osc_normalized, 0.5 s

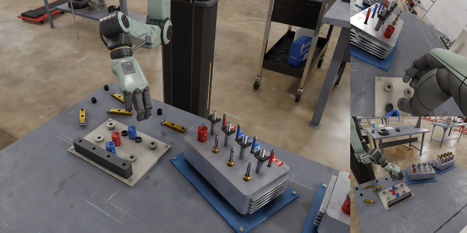R 531 180 135, 3 4 -100, 62 78 5, 36, tips 20 29 149, 31 83 150, 8 84 150, -13 49 79. Base. Camera 1146 661 703, -69 -40 -61, -50 87 -1

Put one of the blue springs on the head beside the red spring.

[0.001, -0.220, -0.334, 0.011, 0.002, -0.043, 0.38, 0.000, 0.000, 0.000, 0.000, 0.000, 0.000, 0.000, 0.000, 0.000, 0.000, 0.000, 0.000, 0.000, 0.000, 0.000]
